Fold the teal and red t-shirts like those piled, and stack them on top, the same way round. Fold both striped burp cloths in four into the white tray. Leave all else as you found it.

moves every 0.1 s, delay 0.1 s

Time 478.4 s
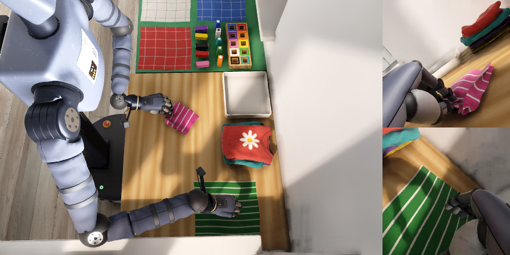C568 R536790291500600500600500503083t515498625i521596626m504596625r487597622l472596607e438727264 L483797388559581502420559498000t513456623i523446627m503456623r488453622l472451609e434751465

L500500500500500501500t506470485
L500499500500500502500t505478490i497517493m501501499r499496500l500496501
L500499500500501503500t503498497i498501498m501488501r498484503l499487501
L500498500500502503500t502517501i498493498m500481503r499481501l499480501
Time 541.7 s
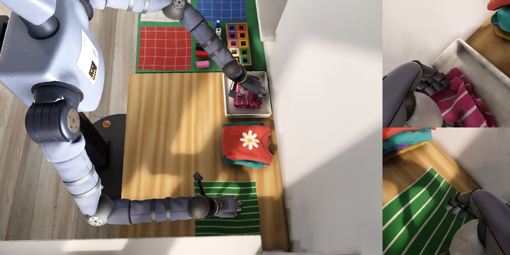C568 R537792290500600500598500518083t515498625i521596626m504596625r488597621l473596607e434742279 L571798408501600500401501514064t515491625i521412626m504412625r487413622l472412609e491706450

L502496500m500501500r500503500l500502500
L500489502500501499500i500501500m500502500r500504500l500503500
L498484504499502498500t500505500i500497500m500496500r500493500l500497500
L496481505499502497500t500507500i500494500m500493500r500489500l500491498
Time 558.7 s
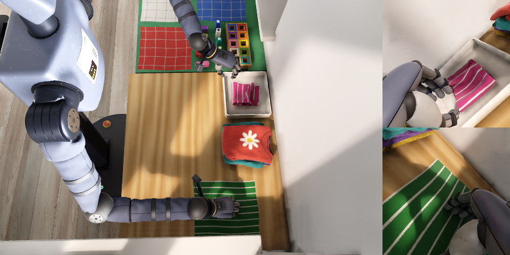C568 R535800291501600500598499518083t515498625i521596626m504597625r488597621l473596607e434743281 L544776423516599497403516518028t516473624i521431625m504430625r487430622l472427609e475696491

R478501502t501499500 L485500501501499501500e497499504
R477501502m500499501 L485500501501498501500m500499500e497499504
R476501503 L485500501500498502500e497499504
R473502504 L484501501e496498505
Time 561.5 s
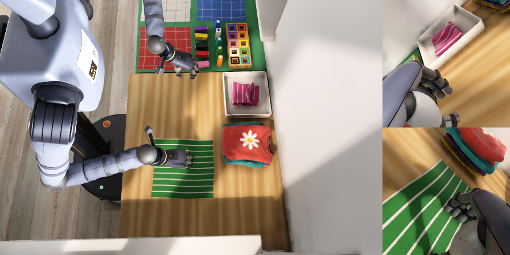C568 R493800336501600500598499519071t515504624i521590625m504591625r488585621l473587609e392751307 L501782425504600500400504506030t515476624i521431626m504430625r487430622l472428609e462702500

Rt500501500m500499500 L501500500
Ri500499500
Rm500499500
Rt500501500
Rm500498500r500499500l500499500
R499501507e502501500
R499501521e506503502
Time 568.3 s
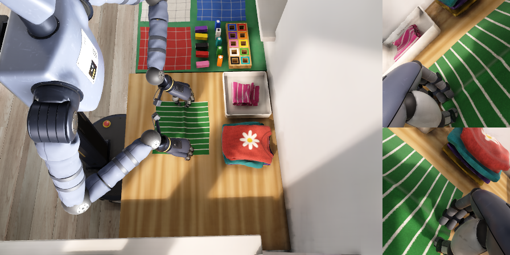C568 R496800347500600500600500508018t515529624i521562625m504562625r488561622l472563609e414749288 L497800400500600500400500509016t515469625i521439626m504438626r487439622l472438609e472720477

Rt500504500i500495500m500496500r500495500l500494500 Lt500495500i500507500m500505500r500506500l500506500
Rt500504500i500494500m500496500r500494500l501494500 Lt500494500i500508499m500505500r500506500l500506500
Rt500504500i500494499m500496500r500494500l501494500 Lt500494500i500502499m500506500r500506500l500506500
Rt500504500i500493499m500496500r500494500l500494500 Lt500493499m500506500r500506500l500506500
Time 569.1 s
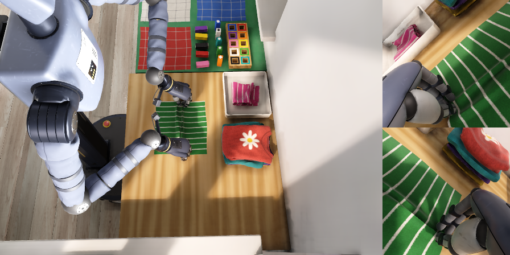C568 R496800347500600500600499508001t515536625i522552626m504552625r488548622l472549610e414749288 L497800400500600500400500509000t515462626i521444626m504450626r487453622l472451610e472720478

Rt500505499i499497499m500497500 Lt504467484i498519493m501509495
R500503499t501515495i498492497m500496498 Lt504465482i498519491m501510495
Rt503527489i498485494m501494496
Rt505536483i498480491m501491495
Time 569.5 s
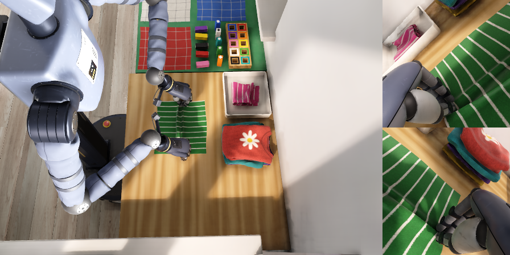C568 R496800347500600501600500508000t514537625i521551626m504550626r488547622l472549609e414749288 L497800400500600500400500509000t516459625i520447626m504450625r487453622l472451610e472720477

hold
Ri495485492
Rt505533484i497483492m502489495
hold
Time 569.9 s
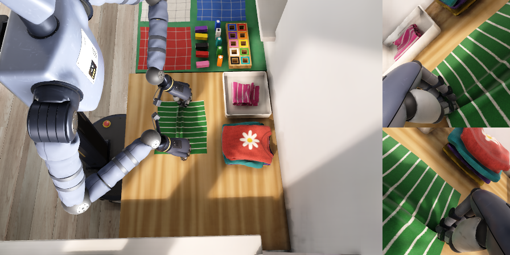C568 R496800347500600501600500508000t514541624i521548625m503550626r488547622l472549609e414749288 L497800401500600500400500509000t517458625i523446626m504453624r487453622l472451610e472720478

Ri497482491
Rt505532483
hold
R500499500 L500498500
R500494499 L500493500
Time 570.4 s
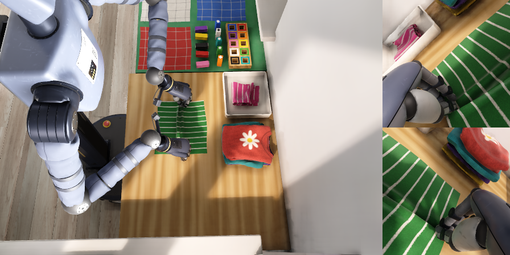C568 R496800347500600500600500508000t515542624i522547625m506551626r488547622l472549609e414749288 L497800400500600500400500509000t517458625i523446626m504453624r487453622l472451610e472720478

R500489499 L500489500
R500487499t505531484 L500488501e504493502
R500491500 L499491501
hold
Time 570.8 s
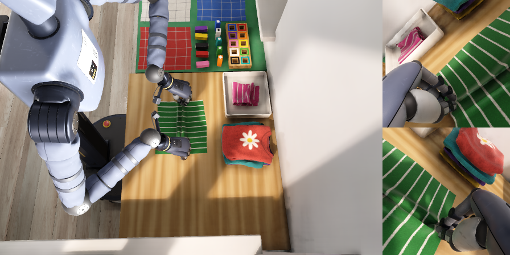C568 R496795347500600500600500508000t513544624i522547625m506553628r488547622l473549609e414748287 L497796401500600500400500509000t517458625i523446626m504453624r487453622l472451610e473718479

hold
R500500500
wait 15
L502504500
L503507500
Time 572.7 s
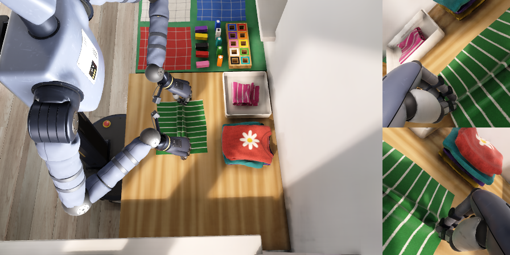C568 R496795347500600500600500508000t513544624i522547625m506553628r488547622l473549609e414748287 L497795401500600500400500509000t517458625i523446626m504453624r487453622l472451610e473718479

L504508500
L504508500
L503508500
L502508500t502468483
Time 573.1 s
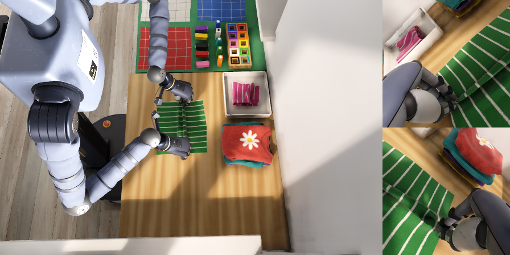C568 R496795347500600500600500508000t513544624i522547625m506553628r488547622l473549609e414748287 L498798401500600500400500509000t517458625i523446626m504453624r487453622l472451610e473719478

L501506500
Rm499486492
hold
hold
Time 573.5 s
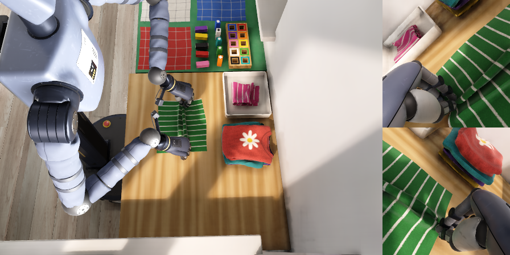C568 R496795347500600500600500508000t512546623i522547625m504551627r488547622l473549609e414748287 L499800401500600500400500509000t517457624i523446626m504453624r487453622l472451610e473719478

Rm504489494 L501502501
L502502501t501477488i497514494m500501498r500496500l500497500
Rt503494503i500505502m501500499r500504500l500503500 L503502500t499495496i498501498m500492500r500490501l499492500
Rt502502500i499500500m496496497l500504500 L503502500t498511500i498492499m500486501r500487500l500487500
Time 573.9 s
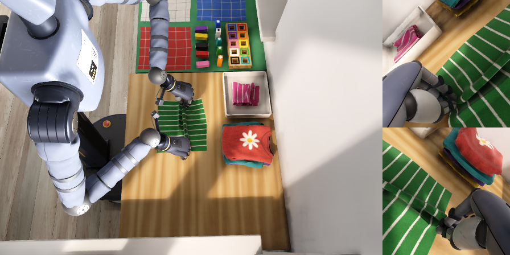C568 R496795347500600500600500508000t513549622i522546624m508552627r488547622l473549609e414748287 L499800401500600500400500509000t517457624i523446626m504453624r487452622l472451610e473719478

Ri499499499 L503502501t498514501i499491499m500484502r501491500l500485500
Rt503498501i499500500m499496498 L503502501t498516501i499491500m500486502r500493499l501491500
Rt503495501i500502500m500497498 L502501500t499511501i500492501m500492501r500495500l500495500
Rt503495501i501503501m500498499 L501501500r500496500
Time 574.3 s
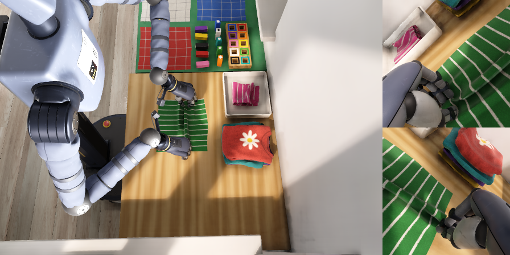C568 R496795347500600500600500508000t511548623i521548625m503553627r488551622l472553609e414748287 L501800401500600500400500509016t515468624i521437625m504437625r488440622l472435610e473719477

Rt502495501 L500498500i500497501
Rt502496501 L499495500t501496499i500499500m500499500r500503500l500504500
Ri501503501 L497493500t501489498i500504499m500502500e503495501
Rt502497501 L496493500t502484496i500507498m500504499
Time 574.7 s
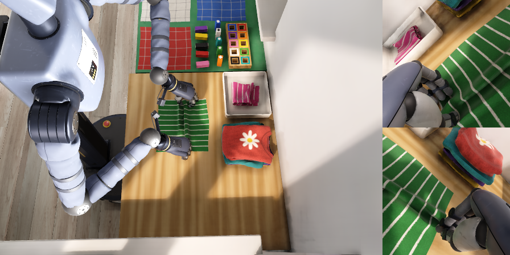C568 R496795347500600500600500508000t511547622i522548625m503553627r488551622l472553609e414748287 L501799401500600500400500509026t515474624i521433625m504433625r488437622l472434610e473719478

Ri501503501 L497495500t500501501i500502500m500502500r500497500l501497500
Rt501497500i501503501 Lt500501501r500501500l500500499
Lt499508502i500498501r500497500l500497500
Ll500498500
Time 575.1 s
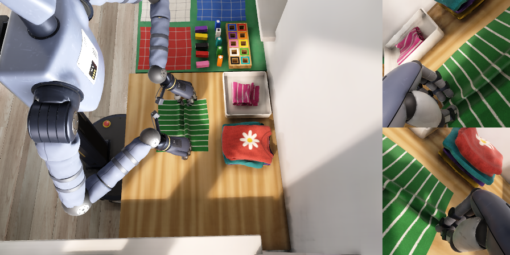C568 R496795347500600500600500508000t512547622i522548625m503553627r488551622l472553609e414748287 L499797401500600500400500509015t515466624i521437625m504436625r487438622l473436609e474718478

R502499500t501498501i501502501 L501499500t500508500i500496500m500496500r500493500l500494500
R513495502500498500500t501493502i502506502m499505500r499505500l499505500 L509493502500501500500t500509500i500492500m500492500r500491500l500491500
R524492505500496500500t500482502i501516502m499512500r500511500l499513501 L517488503
R528492506500496500500t500476502i501519502m499521502r500522501l500516500 L520489504500501500500
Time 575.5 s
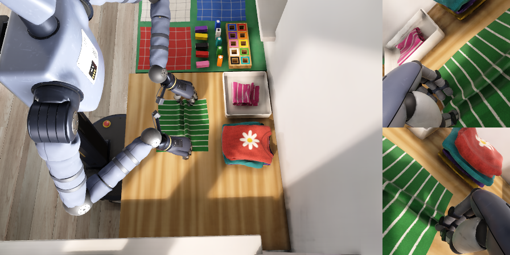C568 R498794347500600500600500509000t512545622i524551626m503553627r488552622l472554609e416749288 L501796401500600500400500509027t515474624i521432625m504432625r487431622l472430609e474717478

R527495505500497500500i499518500m501515500r500516500l501515499 L520493504
R525499505500497500500t501490500i500513499l500510499 L520497504
R523502505500497500500t501497500i498505497m501502498r500502499l500505500 L521500503e506492498
R522505505500498500500t501499500i499502498 L521504502
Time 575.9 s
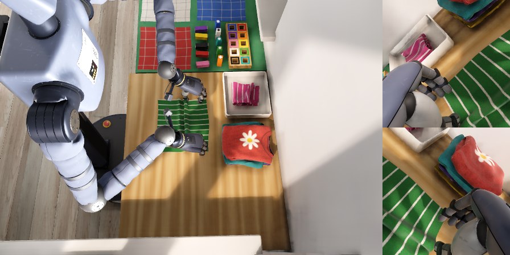C568 R510792349500600500599500514034t513522624i523571628m503572627r487572622l472572609e427750290 L510793403500600500401500510035t515478624i521428625m504428625r487428622l472426609e476713480

R520507504500499500500t501500500 L520507501
R516508503500499500500i499500500m501500500 L515508501
R510508503i499500500 L510508501
R505509502t501501501m501499500 L504508501
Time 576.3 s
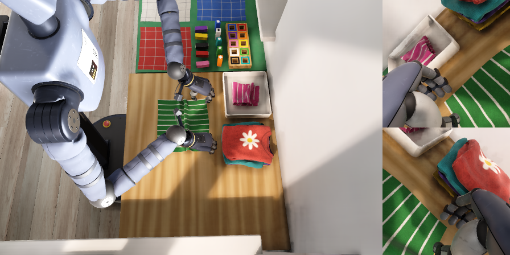C568 R519795351499600500599501517036t514521624i522572626m503573626r487572622l472574610e434750294 L518795403500600500401500510035t515478624i521428625m504428625r487427622l472425609e478712478

R501509500 L501508500
R500509499 L500509500
R499509500 L500509500
R499506500 L500506500
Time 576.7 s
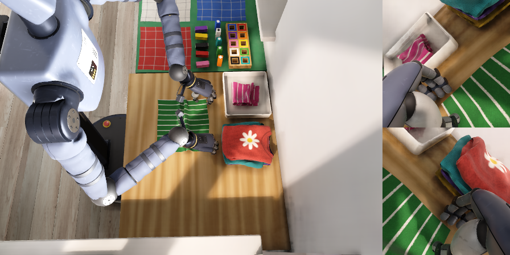C568 R520799352500600500599500517035t514522625i521572626m504572626r487572622l472574610e434750295 L519799404500600500401500510035t515478624i521428625m504428625r487427622l472425609e477714477

L499502500
Rt501500500
hold
Rt501505500i500493500m500495500r500496500l500496500 Lt500497500i500503500m500504500r500505500l500504500
R499503500500499498500m500494500r500495500l500495500 L500502501500500499500t500496500i500504500r500506500
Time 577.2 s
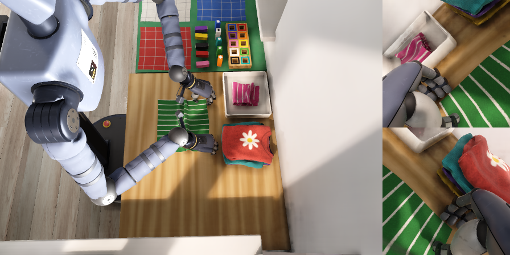C568 R520800352500600500599500517035t514522624i521572626m504572626r487572622l472574610e434751295 L519800403500600500401500510035t515478624i521428625m504428625r487427622l472425609e477715476

R499503500501499496500t501505500i500492500m500494500r500495500 L500502501500500498500i500504500m500504500r500506500l500505500
Rt501506500i500492500m500494500r500495500l501494500 L500502500500500498500i500504500m500504500r500506500l500505500
Ri500492500m500494500r500495500l500494500 Lt500497500i500504500m500504500r500506500l500505500
Rt501505500i500492499m500494499r500495500l500494500 Lt501497500i500504500m500505500r500506500l500506500
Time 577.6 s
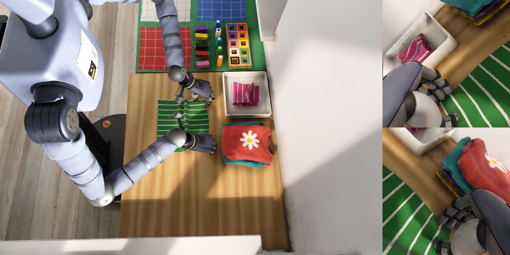C568 R519800352503600501598496518022t514526625i521563626m504564626r487566622l472568610e432751295 L519800403502600500401502510027t514475624i521433625m504433625r487435622l472431609e476715476

Rt500506499i500492499m500494499r500495500l500494500 Lt501496500i500504500m500505500r500506500l500506500
Rt500506500i500493500m500494500r500495500l500494500 Li500504500m500505500r500506500l500506500
Rt500505500i500494500r500495500l500494500 Lt501496500i500504500m500505500r500506500l501506500
Rt501505500i499493498m500495500r500495500l500494500 Lt501496500i500505500m500505500r500506499l501506500
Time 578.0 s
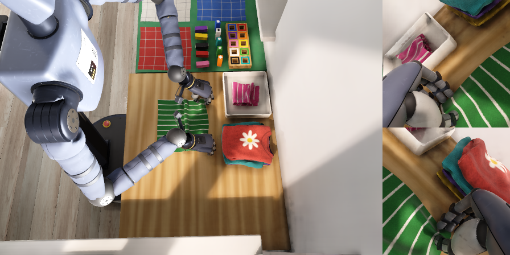C568 R520800352503600501598496518008t514532624i522554626m504557625r487559622l472560610e432751295 L519800403502600500401502511020t514473624i521438625m504439625r487443622l472439610e476715476

Rt501506500m500494500r500495500l500494500 Lt501495500i500505500m500505500r500506499l500506500
Rt501506500i500497499m500494500r500495500l501494499 Lt500495500i500505500m500505500r500506500l500506500
Rt501502500m500494500r500494500l501495499 Lt500495500i500505500m500505500l500506500
Rt502514496i499494498m500497498r500494500 Lt500495500i500505500m500505500r500503500
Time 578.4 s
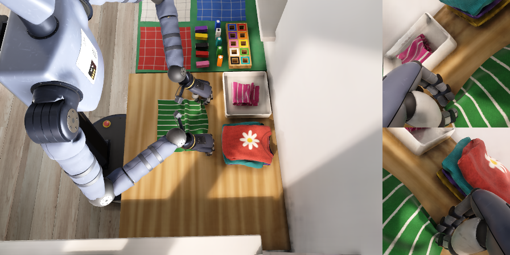C568 R520800352504600501598496518000t514535625i521549625m504550626r487553622l472552609e432751295 L519800403502600500401502511009t515469624i521444625m504445625r487450622l472447610e476715476

Rt503527489i498487494m500494496 Lt500495500i500506500m500505500
Rt505536483i497482491m500492495 Lt501495500i500506499m500505500
Lt501494500i500505499
Lt501491498m500503499
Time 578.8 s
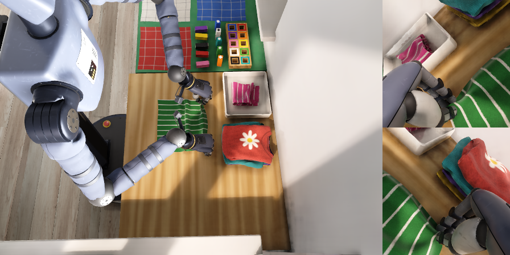C568 R520800352504600501598496518000t514538624i521549625m503548625r487547622l473549609e432751295 L519800403502600500401502511001t515466625i521449626m504450626r487453622l472451610e476715476

Lt502479492i499511495m500506496
Lt503468485i498517492m501510494
Rt505531484 Lt504466483i497518491m501510494
Lt504467484
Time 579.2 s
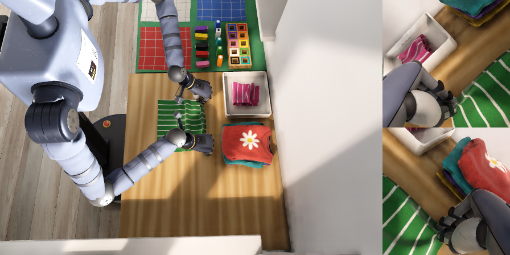C568 R520800352504600501598496518000t514540624i523549625m502548625r487547622l473549609e432751295 L519800403502600500401502511000t515462624i522452625m504453625r487453622l472451610e476715476

hold
hold
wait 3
R500499499 L500499501
R499495500e502498497 L499495501500500500500e502495502
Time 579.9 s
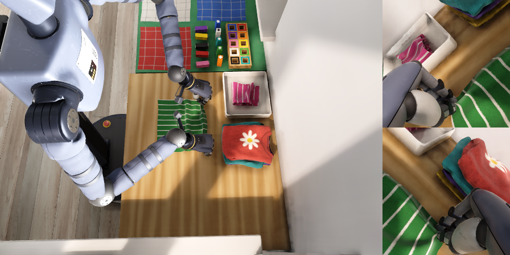C568 R520800352504600501598496518000t514540624i523549625m502548625r487547622l473549609e432751295 L519800403502600500401502511000t515461624i522450625m505453625r487453622l472451610e476715476

R498490500e502498496 L499490500500500499500e502493503
R497486500e501498496 L497486499500500498500e501494504
R495483500500501499500 L494483499500500498500e500494506
R493480501500500498500 L492480500500500498500e499494507
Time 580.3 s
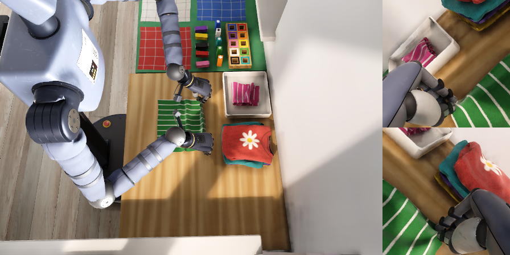C568 R519795352504600501598496518000t514541624i523549625m502548625r487547622l473549609e433750293 L518795403504600500401504511000t515459624i522450626m505453625r487453622l472451610e477713478

R489477500500500497500 L490478499499500497500e498494508
R487477500501500496500 L489477499499500496500e498494508
R491485500 L492485500
L496495500
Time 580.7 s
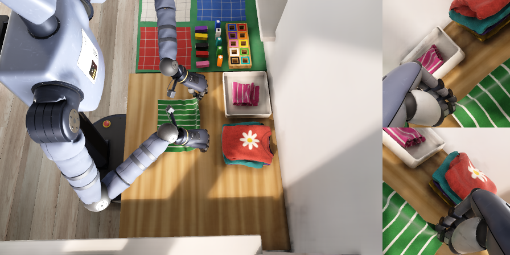C568 R514786352509600502598491517000t514541624i523549625m502548625r487547622l473549609e429749291 L514786403509600499401509511000t515459624i522450626m505453625r487453622l472451610e476710481

L500500500
hold
hold
hold
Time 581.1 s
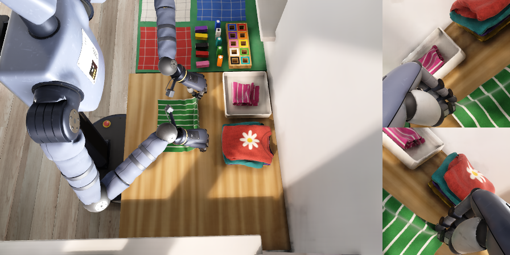C568 R514786352508600502598491517000t514541624i523549625m502548625r487547622l473549609e429749290 L514786403509600499401509511000t515459624i522450626m505453625r487453622l472451610e476710482

R489491500500500496500 L489491500500500496500
R479483499501500493500 L479483500499500493500
R474483499501500492500 L474484500499500492500
R474489499501500492500 L474489500499500492500e493507503
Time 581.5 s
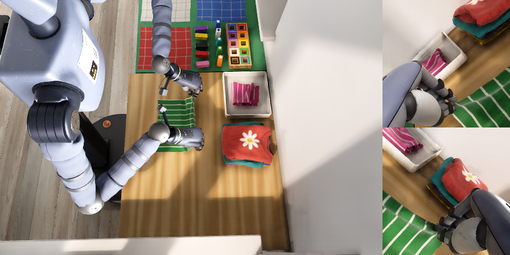C568 R509781352515599503597485517000t514541624i523549625m502548625r487547622l473549609e424749288 L508781403515599498402515511000t515459624i522450626m505453625r487453622l472451610e474711483

R475496500501500492500 L475496499499500492500e493510500
R476501499501500492500 L476501499499500492500e492514498
R476504500502500492500 L476505499499500492500
R476506499502500492500 L476506500499500492500
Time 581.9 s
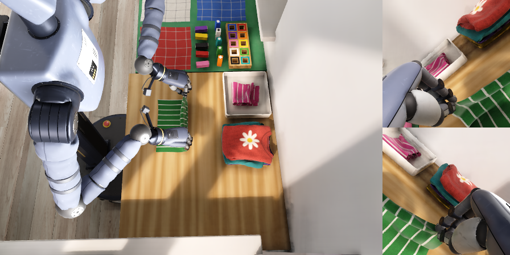C568 R499779351527596504595473517000t514541624i523549625m502548625r487547622l473549609e410747285 L498780403527596497404527510000t515459624i522450626m505453625r487453622l472451610e471715484

R477510499501500493500 L476509500500500493500
R478514500501500493500e468491503 L478513500500500493500
R480517500501501494500 L481517499499500494500
R482518500501500495500 L482519499499500495500e491516492
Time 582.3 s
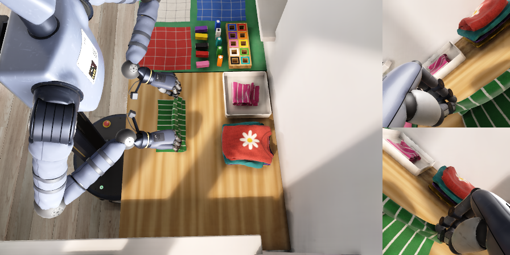C568 R489784351537593507591463516000t514541624i523549625m502548625r487547622l473549609e395743285 L489784402537593496408537510000t515459624i522450626m505453625r487453622l472451610e466723482

R483518499501500495500 L483519500499500495500e492514492
R485517499501500495500 L485517500499500495500e490514493
R487516500500500496500 L487516500500500496500e485515497
R490515500 L490515500e482514500
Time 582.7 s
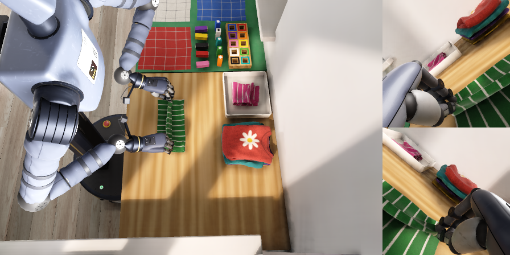C568 R483791351543590508588456516000t514541624i523549625m502548625r487547622l473549609e383740289 L482791402544590495411544510000t515459624i522450626m505453625r487453622l472451610e462729479

R492513500500500499500 L493513500500500499500
R495511500 L495511500
R496510500 L496509500
R498507500 L497507500
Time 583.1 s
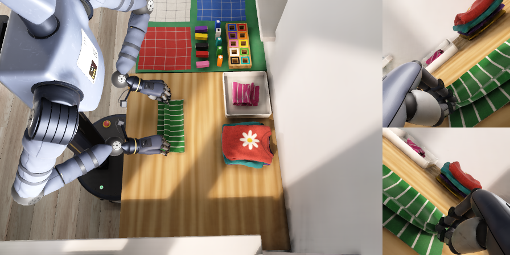C568 R479797351545589508588455516000t514541624i523549625m502548625r487547622l473549609e378739294 L479797402545589495411545510000t515459624i522450626m505453625r487453622l472451610e456734478

R499504500
hold
hold
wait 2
R500499500500500501500t504527487i497484493m503494496r500501500l499501501 L500500500500500502500t503473486i497517492m500507496r500498500l500499500
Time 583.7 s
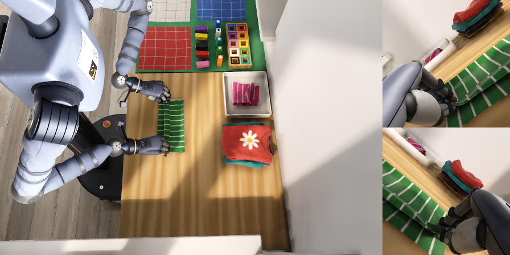C568 R479798351545589508588455516000t514541624i523549625m502548625r487547622l473549609e377740295 L478798402545589495411545510000t515459624i522450626m505453625r487453622l472451610e456735478

R501498500500500503500t503512494i498497498m501503499r499509501l498507501 L501499500500500503500t502488494i498504497m499496499r500492500l499492501
R502498500499500505500t502491500i500512501m501516501r499519500l499518501 L502498500501500504500t500509500i499488501m500486501r499482501l499481500
R502499499499500506500t502482501i500519500m500520501r499520500l500517500 L502499500501500505500t500518501i499487499m500482501r499480501l500480500
R502499500499500506500t502480502i500518500m501516500r501513500l501512500 L502499500501500506500t500521502i500483499m501485500r501488500
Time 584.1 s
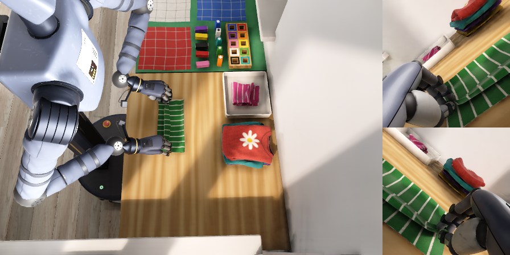C568 R479798351540591507590459516004t515538623i521556626m503558625r486561622l471562610e380740293 L479798402541591496409541510003t515462623i521443626m503444625r487440622l471438610e456734479

R502498500499500506500t500489501i500511499r501507500l501507499 L502498500501500507500t500512501i500489499m501488500r501492499l501493499
R502498500499500507500l501505499 L502498500501500507500t500503500i500494500
R502498500499500508500 L502498500500500508500m500497501
R502499501499500509500 L503498500501500509500
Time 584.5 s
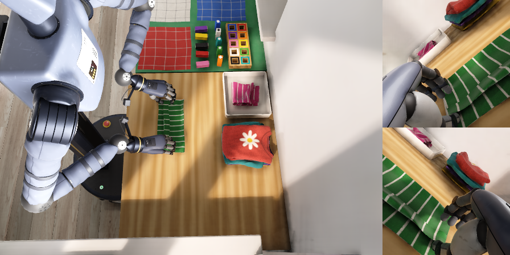C568 R480797351531595506594469516032t515523624i521570625m504570625r487571622l472572609e385741288 L479797402531595497406531510033t515477624i521430625m504430625r487429621l472427609e458732480

R503499500498500510500 L503498500501500510500e509492502
R504499500498500510500t500501500 L503499500501500510500
R504499500498500511500 L504499500501500511500
R504498501498500512500 L505499500502500512500
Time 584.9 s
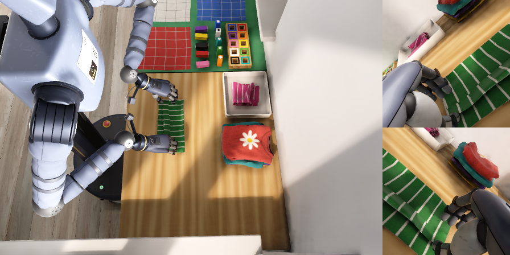C568 R481797351517599503597483517032t515523624i521571625m504570625r487571622l473573609e393743286 L480797402517599498402517511032t515477624i521429625m504430626r487429621l472427609e461729481

R504499501498500512500 L505499500502500511500
R503499501499500508500 L503499499501500507500
hold
hold
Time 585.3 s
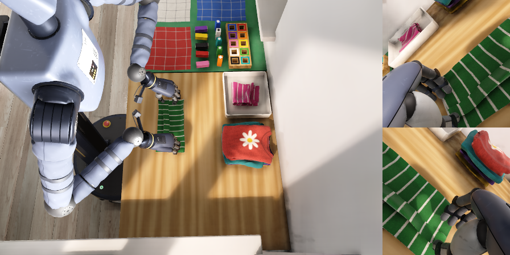C568 R482797351503600500598497517031t515524624i521571625m504570625r487571622l473573609e402746286 L481797402504600500401504511032t515477624i521429625m504430626r487429621l472427609e464726482

hold
hold
R500503500500500501500 L498502500500499502500
R499505500500501502500 L497505500500499503500e502499498
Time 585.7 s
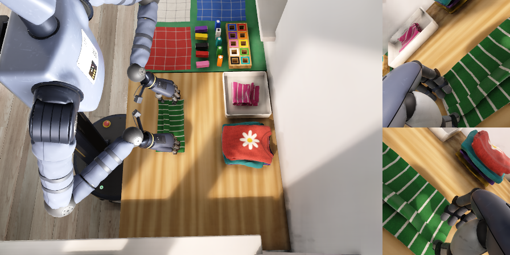C568 R481797351503600501598497517031t515524624i521571625m504570625r487571622l473573609e402746286 L481797402503600500401503511032t515477624i521429625m504430626r487429621l472427609e464726482

R498505500500501502500 L497505500500499502500
R497504499499501502500 L496504500500499501500
R496503499 L495503500
R496503500 L495502500
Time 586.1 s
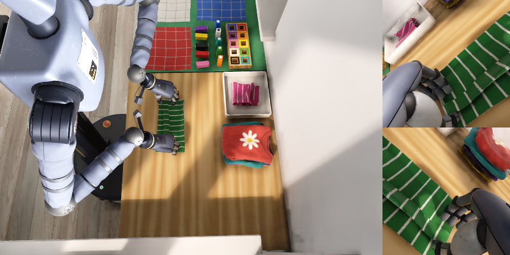C568 R480799351500600500599500516031t515524624i521571625m504570625r487571622l473573609e402746287 L479799402501600500400501509032t515477624i521429625m504430626r487429621l472427609e464726481

R496502500 L496501500
R496500500 L496500500
R497499500 L497500500
R498500500 L498500501
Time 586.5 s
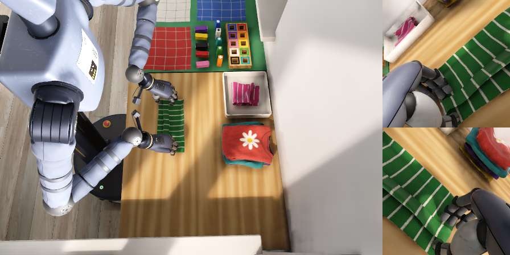C568 R479799351500600500599500516031t515524624i521571625m504570625r487571622l473573609e400746287 L477799402500600500400500509032t515477624i521429625m504430626r487429621l472427609e463727481

L499500501
hold
hold
R499500500 L499500500
R497500500 L497500499
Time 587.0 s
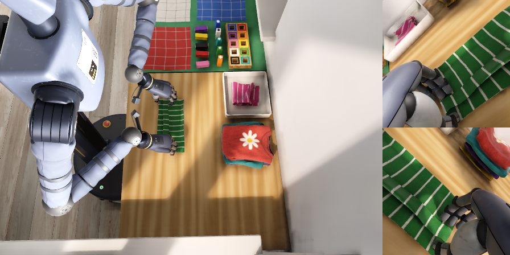C568 R478799351500600500599500516031t515524624i521571625m504570625r487571622l473573609e400746287 L477799402501600500400501509032t515477624i521429625m504430626r487429621l472427609e463727481

R497499500 L496500499
R497499500 L497500500
R497499500 L498499500
R498498500 L498497500
